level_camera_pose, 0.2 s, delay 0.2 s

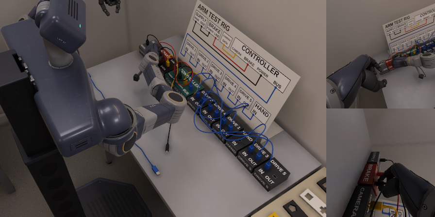R -10 1057 1281, 56 65 51, -53 -20 83, 0, tips 8 41 121, 16 60 127, 6 45 63, -10 42 56, -22 42 51. L -216 805 1284, 19 94 -29, -85 0 -53, 15, tips 15 -26 124, 16 -68 125, 6 -44 74, -10 -40 66, -21 -39 59. Base. Camera 1117, 0 74 67, 100 0 0
R497764570556565551447480583000t500500500i500500500m500500500r500500500l500500500 L446701571519594471415500447015t500500500i500500500m500500500r500500500l500500500 B500500500

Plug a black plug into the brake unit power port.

R498764571561567543447494585000t500497500i500503500m500499500r500499500l500500501 L446701571519594471415500447014t499501500
